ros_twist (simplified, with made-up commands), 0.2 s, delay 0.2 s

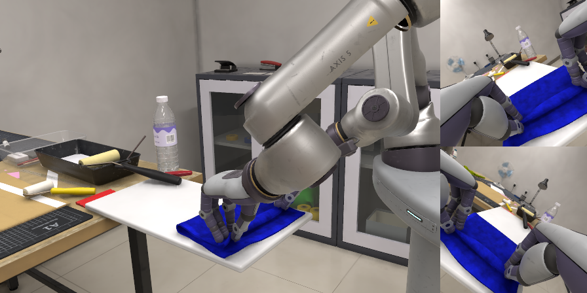R 426 118 849, 27 -6 -96, 76 -59 26, 0, tips 16 44 138, 23 55 138, 5 57 139, -12 53 134. L 533 218 846, 9 -28 -96, -65 72 -26, 0, tips 17 -42 138, 23 -58 139, 5 -56 138, -12 -53 133. Camera 571 850 1173, -4 -96 -27, -100 5 -5

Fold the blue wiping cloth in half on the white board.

right_twist: {linear: {x: 0.000, y: 0.000, z: 0.000}, angular: {x: 0.00, y: 0.00, z: 0.00}}
right_gripper: {position: 0.024}
right_thumb: {thumb_x: 0.002, thumb_y: -0.069, thumb_z: 0.004}
right_index: {index_x: 0.006, index_y: 0.064, index_z: -0.002}
right_middle: {middle_x: 0.000, middle_y: 0.061, middle_z: 0.004}
right_ring: {ring_x: -0.001, ring_y: 0.054, ring_z: 0.005}
left_twist: {linear: {x: 0.000, y: 0.000, z: 0.000}, angular: {x: 0.00, y: 0.00, z: 0.00}}
left_gripper: {position: 0.023}
left_thumb: {thumb_x: -0.001, thumb_y: 0.066, thumb_z: 0.002}
left_index: {index_x: 0.005, index_y: -0.053, index_z: -0.009}
left_middle: {middle_x: 0.000, middle_y: -0.028, middle_z: -0.008}
left_ring: {ring_x: -0.001, ring_y: -0.049, ring_z: -0.001}
